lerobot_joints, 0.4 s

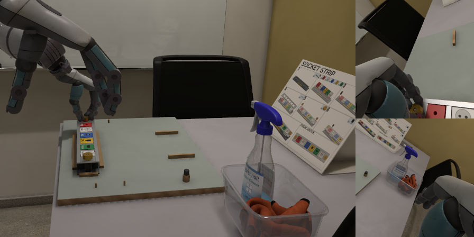R joints 109 71 -40 129 -104 97 -130, 614 -323 312, 0 0 -100, 100 0 0, 119, tips 21 -14 152, 30 130 154, 6 130 155. L joints 135 70 -105 130 51 -88 98, 656 342 78, 0 1 -100, -81 -58 0, 14, tips 23 -40 153, 34 -74 154, 9 -75 154. Torso joints 278. Base. Camera 638 -946 487, 24 92 -31, 97 -24 5
{"right_j1.pos": 109.1, "right_j2.pos": 70.9, "right_j3.pos": -40.3, "right_j4.pos": 128.6, "right_j5.pos": -103.8, "right_j6.pos": 97.3, "right_j7.pos": -130.4, "right_grip.pos": 100, "right_thumb_x.pos": 21.3, "right_thumb_y.pos": -13.6, "right_thumb_z.pos": 151.9, "right_index_x.pos": 29.9, "right_index_y.pos": 129.6, "right_index_z.pos": 153.6, "right_middle_x.pos": 5.8, "right_middle_y.pos": 130.3, "right_middle_z.pos": 154.5, "left_j1.pos": 134.8, "left_j2.pos": 70.0, "left_j3.pos": -104.7, "left_j4.pos": 129.6, "left_j5.pos": 50.8, "left_j6.pos": -87.5, "left_j7.pos": 98.0, "left_grip.pos": 12, "left_thumb_x.pos": 22.9, "left_thumb_y.pos": -39.7, "left_thumb_z.pos": 152.7, "left_index_x.pos": 33.8, "left_index_y.pos": -74.0, "left_index_z.pos": 154.4, "left_middle_x.pos": 8.6, "left_middle_y.pos": -74.8, "left_middle_z.pos": 153.8, "t1.pos": 278.3, "forward.pos": 0.0, "left.pos": 0.0, "turn_left.pos": 0.0}

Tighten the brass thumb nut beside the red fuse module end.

{"right_j1.pos": 109.6, "right_j2.pos": 70.7, "right_j3.pos": -40.1, "right_j4.pos": 128.5, "right_j5.pos": -103.6, "right_j6.pos": 97.8, "right_j7.pos": -130.5, "right_grip.pos": 100, "right_thumb_x.pos": 21.2, "right_thumb_y.pos": -13.5, "right_thumb_z.pos": 151.9, "right_index_x.pos": 30.0, "right_index_y.pos": 129.5, "right_index_z.pos": 153.6, "right_middle_x.pos": 5.7, "right_middle_y.pos": 130.2, "right_middle_z.pos": 154.5, "left_j1.pos": 137.6, "left_j2.pos": 79.7, "left_j3.pos": -106.7, "left_j4.pos": 127.9, "left_j5.pos": 58.5, "left_j6.pos": -59.0, "left_j7.pos": 54.3, "left_grip.pos": 0, "left_thumb_x.pos": 23.1, "left_thumb_y.pos": -62.1, "left_thumb_z.pos": 145.3, "left_index_x.pos": 31.8, "left_index_y.pos": -61.8, "left_index_z.pos": 150.3, "left_middle_x.pos": 8.6, "left_middle_y.pos": -65.6, "left_middle_z.pos": 149.7, "t1.pos": 274.6, "forward.pos": 0.1, "left.pos": 0.0, "turn_left.pos": 0.0}
